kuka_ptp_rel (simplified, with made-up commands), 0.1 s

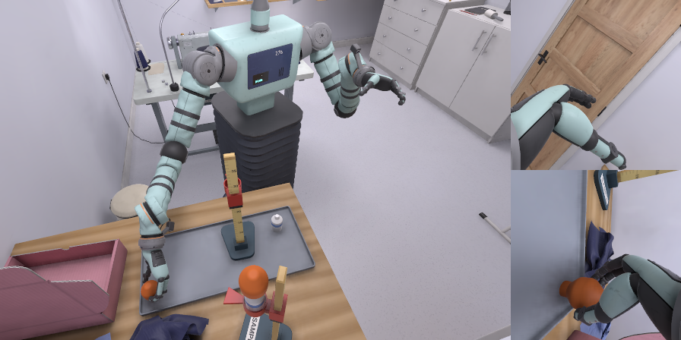R joints 17 36 27 76 40 -62 -32, 491 -635 53, 11 -60 -79, 98 18 0, 44, tips 13 8 105, 18 67 105, 3 63 105. L joints 35 16 -14 136 27 -87 136, 497 85 396, 61 -79 -5, -80 -61 -1, 81, tips 13 10 103, 18 -89 104, 3 -89 105. Torso joints 288. Base. Camera 870 -519 760, -61 35 -71, 51 86 -3

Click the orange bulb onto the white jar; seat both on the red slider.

R: PTP_REL {A1 0.05, A2 0.10, A3 0.04, A4 0.11, A5 0.12, A6 -0.26, A7 0.10}
R: GRIP(26.1)
R: SET_thumb({thumb_x 0.5, thumb_y 8.4, thumb_z -1.5})
R: SET_index({index_x 0.0, index_y -5.2, index_z -1.1})
R: SET_middle({middle_x 0.0, middle_y -2.2, middle_z -0.4})
